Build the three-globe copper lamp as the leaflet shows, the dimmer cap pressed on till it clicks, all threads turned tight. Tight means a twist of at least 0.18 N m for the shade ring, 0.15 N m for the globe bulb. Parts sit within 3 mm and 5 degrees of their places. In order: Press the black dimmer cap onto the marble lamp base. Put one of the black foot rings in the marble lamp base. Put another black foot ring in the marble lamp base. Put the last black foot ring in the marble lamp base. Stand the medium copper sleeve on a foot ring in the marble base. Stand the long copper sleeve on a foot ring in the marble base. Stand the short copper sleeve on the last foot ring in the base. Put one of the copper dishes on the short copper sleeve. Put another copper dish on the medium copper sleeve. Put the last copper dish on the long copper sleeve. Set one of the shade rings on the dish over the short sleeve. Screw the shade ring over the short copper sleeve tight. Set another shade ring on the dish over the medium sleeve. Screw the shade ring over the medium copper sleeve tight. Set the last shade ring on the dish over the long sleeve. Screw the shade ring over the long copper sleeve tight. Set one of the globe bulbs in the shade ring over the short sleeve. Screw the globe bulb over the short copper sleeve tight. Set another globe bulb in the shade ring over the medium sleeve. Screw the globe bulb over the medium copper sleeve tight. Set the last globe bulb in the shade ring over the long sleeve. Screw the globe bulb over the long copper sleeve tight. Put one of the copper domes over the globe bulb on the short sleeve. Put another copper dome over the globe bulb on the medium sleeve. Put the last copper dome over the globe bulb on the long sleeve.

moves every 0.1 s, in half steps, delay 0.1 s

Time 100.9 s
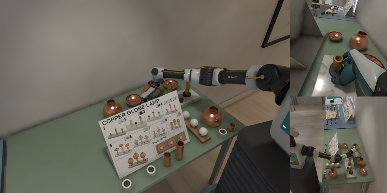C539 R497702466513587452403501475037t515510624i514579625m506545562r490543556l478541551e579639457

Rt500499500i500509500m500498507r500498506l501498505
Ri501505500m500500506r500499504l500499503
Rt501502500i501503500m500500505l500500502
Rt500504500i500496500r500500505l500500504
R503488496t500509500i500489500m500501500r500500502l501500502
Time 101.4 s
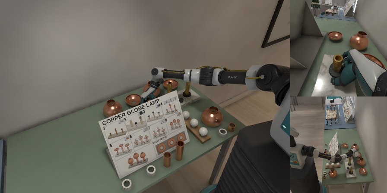C539 R497702467513587452403501475043t515507624i515589625m506543572r490540562l478539556e579639457

R503478496t501514499i501484499m500500497r500501498l501501498
R504458498t500498500i500502500m500500502r500500502l500500501
R504434498t500494500m500500503r500500502l500500502
R504414498r500499503l500500502
R505408497r500500501l500500501
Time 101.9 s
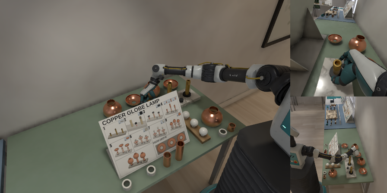C539 R497693467513587452403501475039t515510624i515584625m506544574r490540565l478539559e583636460

R504420495t500499500
R504444495
R502466495
R503484496l501500500
hold
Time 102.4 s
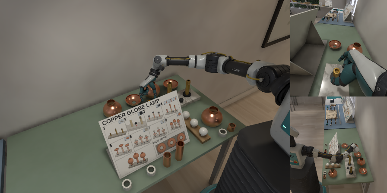C539 R497679466513587452403501475042t515508624i515586625m506544574r490540566l478539559e587624467

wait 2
Rt500498500i501503501m500500504
Rt500492501i503506501m499502520
Rt500489500i505514500m498523541
Rt500488500i506514499m500555544
Rt500488498i506509499m501552527
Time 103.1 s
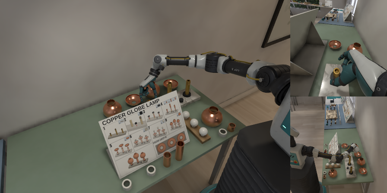C539 R497679466513587452403501475055t515500625i518593626m505547598r490540566l479539559e587624467

Rt500491498i504506498m502534507
Rm501516500
Ri500503499
Ri500500501m500505500
Ri500499501
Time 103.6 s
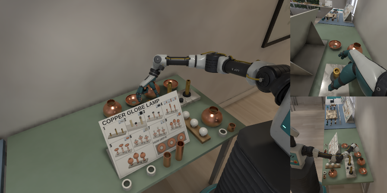C539 R497679466513587452403501475096t515488623i524606624m506605625r490540566l479539559e587624467

Ri500499500
R503494496t500510502i500495501m500494500
R500486491501498502500t500516502i500487501m500488500
R498472483503494501500t500515501i500486501m500488500
R494448467505486502500t500510500i500489500m500488500
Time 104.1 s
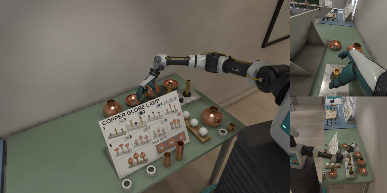C539 R497679466513587452403500475087t515497625i524598626m506600625r490540566l479539559e587624467

R489426452507480501500t500509499i500490499m500488500
R486406435509474504500t500504500i500491500m500488500
R485394422509470504500t500505500i500496500m500495500
R488388412512466505500t500501500m500500499
R489390404513466507500t500506500i500498500m500499500r500500499l500500499
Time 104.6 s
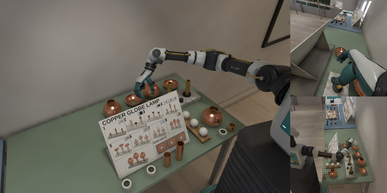C539 R494661454519590460409500458057t515510625i524582626m506582625r490540566l479539559e584621467

R497396398514466509500t500503500i500498500m500498500r500500501l500500501
R503406393512468510500t500503500i500497500m500497500r500500499l500501500
R515428391512472510500t500499500i500499500m501500500r500500501l500500501
R525452392513476511500t500499500m500499500
R537484393513478511500i500501500
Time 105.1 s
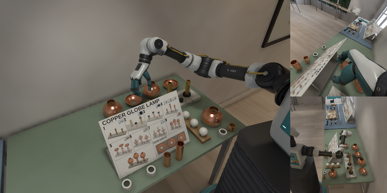C539 R493638430521595476424500435051t515514625i524580626m506581625r490540566l479539560e573626459

R546510393511480512500
R555538393511478512500
R558558391510472515500
R558572391510464515500
R554578395507458514500
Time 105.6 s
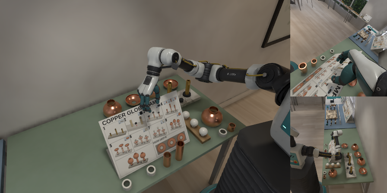C539 R504643405513599490438501422052t515513625i524580626m506580625r490540567l479539560e575634456

R548586401507452514500
R544596407506450512500
R537606420504452512500
R530610432503458510500
R522608455502470508500
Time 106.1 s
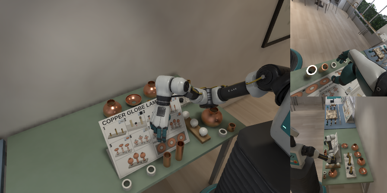C539 R515666382504600499472500404052t515513625i524580626m506580625r490540567l479539560e577662433

R513594473503482505500
R506568490
R503542496
R502518499
hold
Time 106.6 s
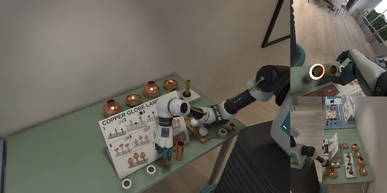C539 R517687376500600501487501401052t515513625i524580626m506580625r490540567l479539560e586674418

hold
R501496497
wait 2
R502502499
R503510501497500499500
R503524501
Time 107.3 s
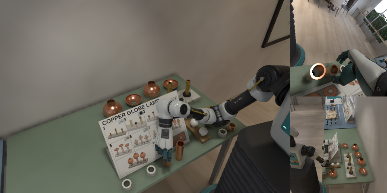C539 R517688376500600501487501401052t515513625i524580626m506580625r490540567l479539560e586674417

R500530500
R501528497
R501520497t500505500i500495500m500495500
R504512498
R502504499t500505500i500495500m500495500
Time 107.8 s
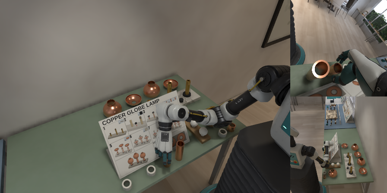C539 R517694376500600499487500401050t515514625i524579626m506579625r490540567l479539560e589675417

Rt500505500i500494500m500495500
Rt500504500i500494500m500495500
R501498497t500504500i500494500m500495500
Rt500505500i500494500m500495500
Rt500505500i500499500m500495500
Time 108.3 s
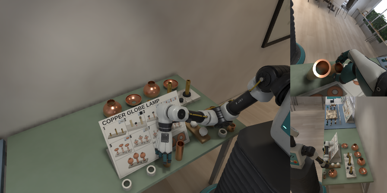C539 R517695376500600499487500401034t515521625i524570626m506570625r490540567l479539560e589675417

Rt500504499i500498499m500499499r500500499l500500499
Rt500509498i499495499m500498499r500500498l500500498
Rt500512497i499493498m500496498r500500497l501500497
Rt500509498i499495499m500496499r500500497
R502490499t501510498i499494499m500495499r500500497l501501497
R502480499r500500497
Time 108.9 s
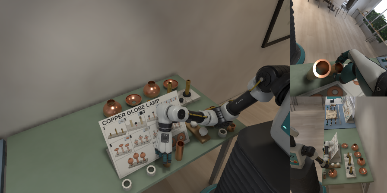C539 R517696376500600500487500401031t515523624i524569625m506569625r490540564l479539557e589675417

R497468499500502500500i499493499r500500497l500500498
R488460499500506500500t501511498m500495498r500500497l500500498
R470450502500516500500t501512498l500500498
R445438506500528500500t502513497i499493498m500494498r500501497l500501498
R421424509500540500500t502514497i499492498l500501498
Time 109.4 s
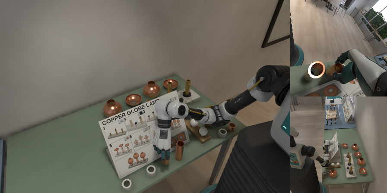C539 R515689376500600499482499402031t515522624i524568626m506569625r490540559l479540554e585674418

R406410510500550500500
R400402511501556502500r500501499l500501499
R401398513503558501500l500501499
R404396514503560501500
R406394515501560502500r499501499
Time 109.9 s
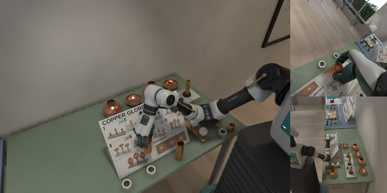C539 R492668380500600500444500417031t515523624i524568626m506568625r490541557l478542551e567665411

R409390516501560502500
R412388517501560502500
R416384516503560501500
R421380516503562501500
R431384515503558501500
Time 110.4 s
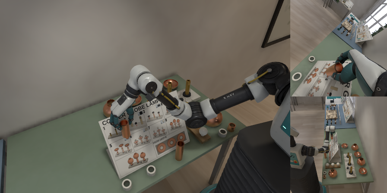C539 R469642384501600499411500455031t515523624i524568626m506568625r490542556l478542551e548647396

R444396513501550502500
R461420511503538501500
R475444508503526501500
R488466502503516501500
R497484499501506502500
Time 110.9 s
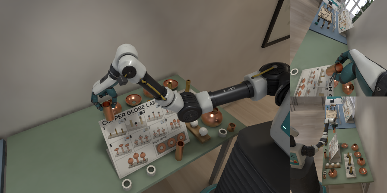C539 R456620388501600499400501492031t515523624i524568626m506568625r490542556l478542551e537625386

R501494497
hold
hold
hold
hold
R504498498e504496503
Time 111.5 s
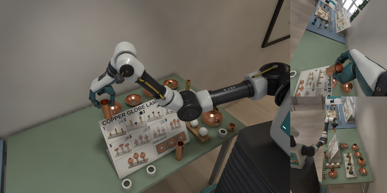C539 R455619388500600500400500495031t515523624i524568626m506568625r490542556l478542551e537624385

Re506494503
Re509490504
Re510490506
Re512486505
Re514484506
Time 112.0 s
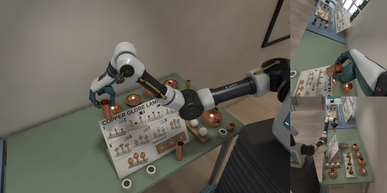C539 R455619388500600500400500495031t515523624i524568626m506568625r490542556l478542551e538622386

Re516482505
Re517482507
Re517482507
Re517482507
Re514480506
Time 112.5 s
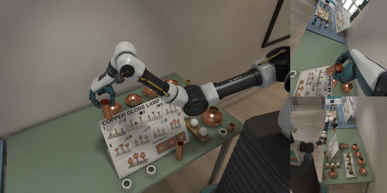C539 R455619388500600500400500495031t515523624i524568626m506568625r490542556l478542551e542618387

Re514480506
R504496498e514480506
Re512482505
Re509484504
Re506488503
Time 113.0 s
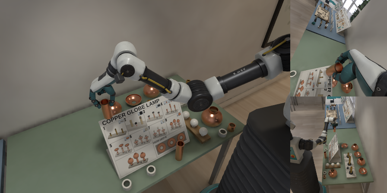C539 R455619388500600500400500495031t515523624i524568626m506568625r490542556l478542551e545613388

R504496498
Re502494504
hold
hold
hold
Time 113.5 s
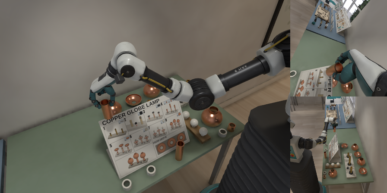C539 R455619388500600500400500494031t515523624i524568626m506568625r490542556l478542551e547612388

hold
B502502495
B505507482
B511512466
B516518452
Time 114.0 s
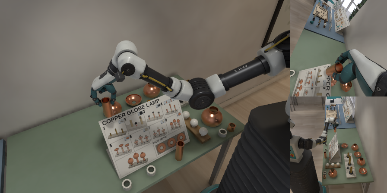C539 R456619392500600500400500498031t515523624i524568626m506568625r490542556l478542551e547612388

B520522441
B522525432
B524526428
B525526427
B523525431
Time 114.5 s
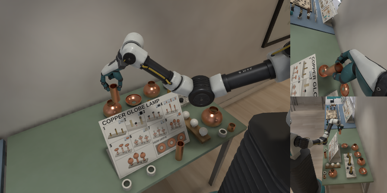C539 R461619417500600500402500521031t515523624i524568626m506568625r490542556l478542551e549612393

B520522439
B516518451
B512513464
B506507481
hold
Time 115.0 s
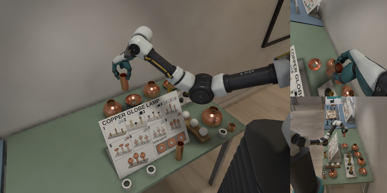C539 R469619436500600500408500539031t515523624i524568626m506568625r490542556l478542551e553612397

hold
hold
hold
hold
hold
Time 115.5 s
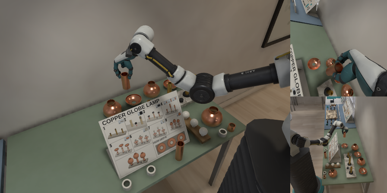C539 R470619437500600500408500539031t515523624i524568626m506568625r490542556l478542551e553612397

hold
hold
hold
R512498504500504500500
R523502512500510500500
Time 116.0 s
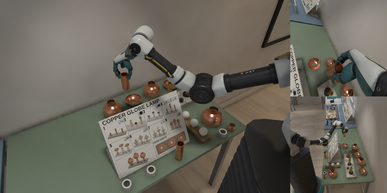C539 R470619437500600500408500539031t515523624i524568626m506568625r490542556l478542551e553612397

R545508526500520500500
R566514542500530500500
R589520558500542500500
R602524568500548500500
R610526574500552500500
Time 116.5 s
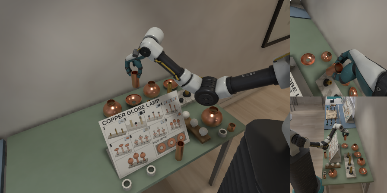C539 R484623447500600499420500560031t515523624i524568626m506568625r490542556l478542551e560619402

R611526575501554498500
R612526573501556498500
R612528571500556497500
R612530571498556499500
R612532571500556500500
